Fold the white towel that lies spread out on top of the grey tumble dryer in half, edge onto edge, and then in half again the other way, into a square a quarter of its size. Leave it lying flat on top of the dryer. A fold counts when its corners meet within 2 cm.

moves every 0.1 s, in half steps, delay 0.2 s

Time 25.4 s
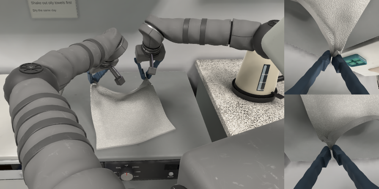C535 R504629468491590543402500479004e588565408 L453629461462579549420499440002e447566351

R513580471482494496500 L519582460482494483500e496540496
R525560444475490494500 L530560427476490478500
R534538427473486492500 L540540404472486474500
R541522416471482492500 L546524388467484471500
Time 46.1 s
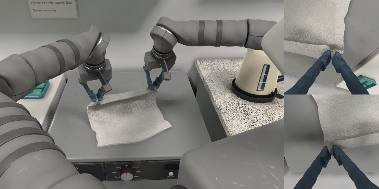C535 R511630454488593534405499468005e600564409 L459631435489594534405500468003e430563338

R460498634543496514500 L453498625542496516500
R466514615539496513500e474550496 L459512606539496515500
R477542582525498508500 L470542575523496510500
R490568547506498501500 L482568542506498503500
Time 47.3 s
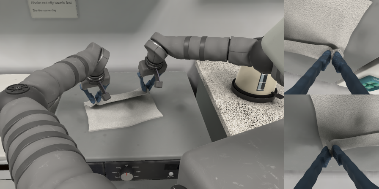C535 R506646470485592536407499464003e588576408 L455647450487592537406501465003e441575347

R540508406454500482500 L530508403454500484500
R535506423463500485500 L525506418461498487500
R527504439471500487500 L518506436469498491500
R522502456479500490500 L512504451477498494500
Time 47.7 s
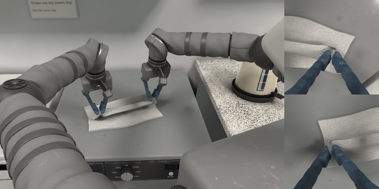C535 R512648454495599512406499465003e589573408 L461648434496599513406501465003e440572346

R516502473485500493500e496504498 L505502469486500495500
hold
L497500492496500500500
hold
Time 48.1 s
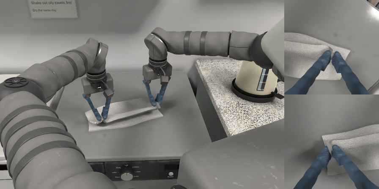C535 R514648447499600501406499465003e588572408 L464649427500600501406501465003e441572347

L496500498
hold
hold
hold
R499486516508502501500 L489486515506502503500
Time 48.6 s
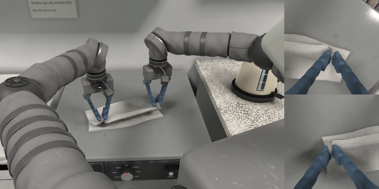C535 R515648446499600500406499465004e588573408 L464649427500600500406501465003e441572347

R493470531516504503500 L481472534515504507500
R482450552527508508500 L471450561525508510500
R476436566533510509500 L463438582533510511500
R471434585539510513500 L460434598537510513500
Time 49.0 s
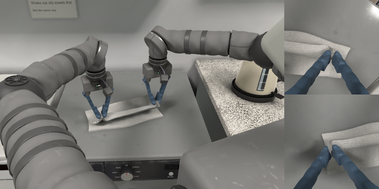C535 R514646449498600504406500466004e588572408 L463646429499600504406501466003e441571347

R468442595541510512500 L459442606541508514500
R469464601543506514500 L459460610544504516500
R471486601543504512500 L463484604543502514500
R479514580533502509500 L469514583531500511500
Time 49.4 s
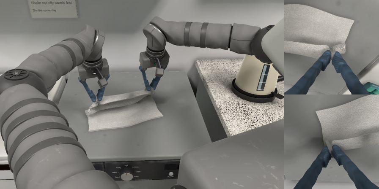C535 R509637461493597523404500471003e588568408 L457637444494597524404501471003e442568348

R489538553 L479536554
R501552510502500500500 L493552509502500502500
R513558471492500497500e512532501 L505556467492500499500
R526548429484500495500 L518548426484500497500
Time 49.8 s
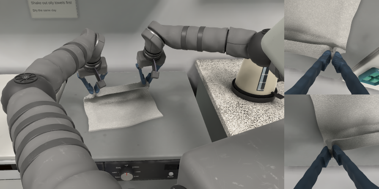C535 R505639473488591539404500472003e586570407 L454639457489592538404500472003e445571350

R534536405479500494500 L523536402480500496500e449506464
R533522401479500494500 L525524397480500496500
R530516409481500494500 L522516406482500496500
R526512429485502493500 L516512426484500495500
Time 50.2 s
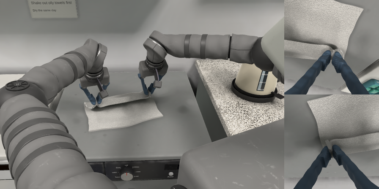C535 R508646462490594532404499471003e589574408 L457646447491594532404500472003e441574347

R522508448490502495500 L511506445488500497500
R515504469 L505504465
hold
R506500495498500498500
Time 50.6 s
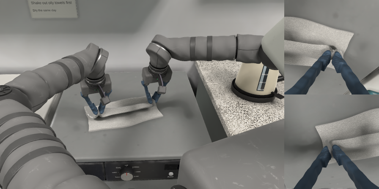C535 R511648451492597525404500472003e595574409 L460648435493597525404500472003e435573342

R504500500 L498500496
hold
hold
hold
hold
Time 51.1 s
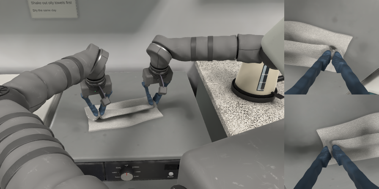C535 R512648450493597523404500471003e595573409 L460648434493597524404500472003e434573341

R500500500500500500500
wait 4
R502500502500500500540
R502500502500500500540
R502500502500500500540
R504500502500500500540
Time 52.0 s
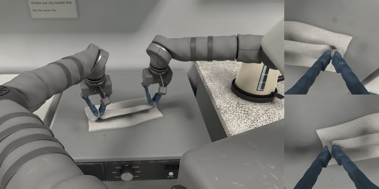C535 R512648449492597523404499471003e595573409 L460648434493597524404500472003e434573341

R502500500500500500540
R500500500500500500538
hold
hold
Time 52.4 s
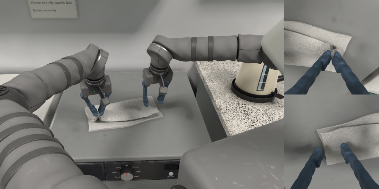C535 R512648450492597523404499471044e596573409 L460648433493597523404500472003e434573341

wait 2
R500498500
R502496502500502498500
R502490502 L496500498498500504500
R502482502 L490500497497500510500
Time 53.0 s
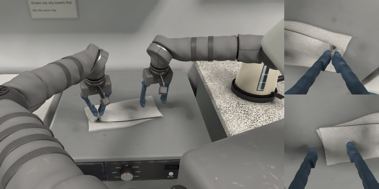C535 R512648450492597523404499471071e595573409 L460648433493597523404500472003e434573341

R502470500500500500500 L484500495493500517500
R500454500 L479500494494500523500
R500450500 L479500494494500521500
R500462500 L484500495495500514500
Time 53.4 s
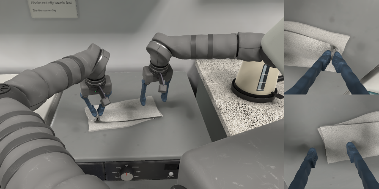C535 R512645450493597523404500472071e595572409 L459648433489597522404496472003e435572342

L492500499497500508500
hold
R500498500
hold
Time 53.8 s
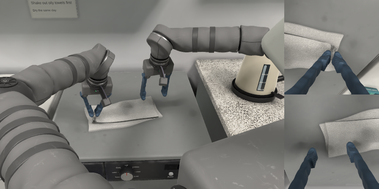C535 R512639450493597523404500472071e596568409 L456648432481596519405487472003e437570344

L498500500500500500540
L500500500500500500540
L500500500500500500540
L500500500500500500540
L500500500500500500540
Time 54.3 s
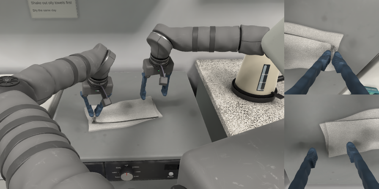C535 R512639450493597523404500472071e596568409 L456648433480596519405486472003e438570344

L500500500500500500535
hold
hold
hold
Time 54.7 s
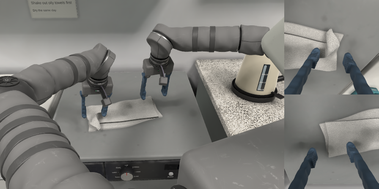C535 R512639450493597523404500472071e596568409 L456648432480596519405486472067e438570344

L500498500
L500496500
L500486500
L500478500
L500460500
L500448500
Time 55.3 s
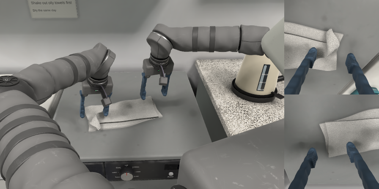C535 R512639450493597523404500472071e596568409 L456648432480596519405486472070e437569344

L500454500
L500472498
hold
hold
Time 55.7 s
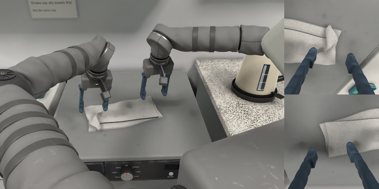C535 R512639450493597523404500472071e596568409 L456641432480596519405486472070e437565344

hold
L503520492502500498500
L506542481501500494500
L509570469503500490500
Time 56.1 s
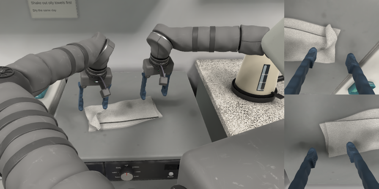C535 R512639450493597523404500472071e596568409 L456639432480596519405486472070e437564344

L509586463503500488500
L497580466
L482564474
L464538481
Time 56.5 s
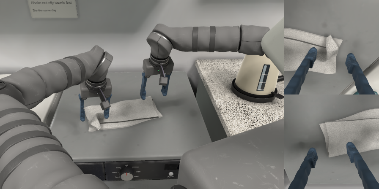C535 R512639450493597523404500472071e596568409 L457650428485597520404491472070e433569341

L450518484
L442506485
L439498487e471506470
L441482491
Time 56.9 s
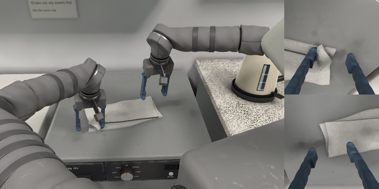C535 R512639450493597523404500472071e596568409 L452656424486597521404493472070e429574337

L447464497
L460448502
L472444506
L486458505
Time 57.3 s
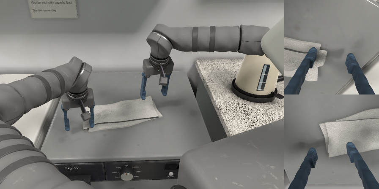C535 R512639450493597523404500472071e596568409 L443653423487597521404493472070e425574332

L494476503500500500500
hold
hold
hold
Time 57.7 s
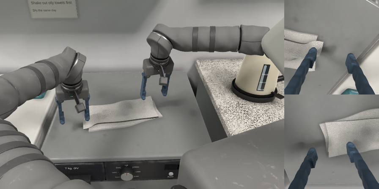C535 R512639450493597523404500472071e596568409 L440647424486597521404493472070e424570331

R497514490506500501470
R494532482510500503500
R492558473514500505500
R490574473516500505500
R492576477512500505500
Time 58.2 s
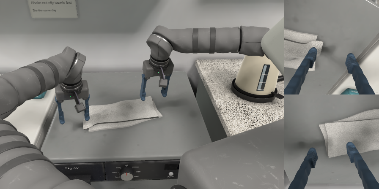C535 R512641449493597525404500472071e596569409 L440647424486597521404493472070e424570331

R495566484508500503500
R497550492
R498538498
R500526498
